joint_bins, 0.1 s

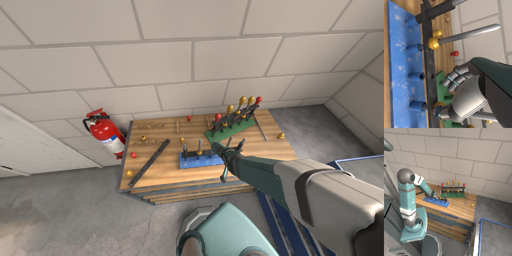R joints -61 11 142 -18 -43, 282 376 144, 49 3 -87, -7 100 -1, 42, tips 15 18 124, 24 75 125, 6 75 125. Torso joints 651. Base. Head 53 54. Camera -17 231 763, 35 47 -81, 80 -60 0

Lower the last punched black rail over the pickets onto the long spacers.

128 128 128 128 128 111 128 128 128 128 128 128 128 128 128 128 128 128 128 128 128
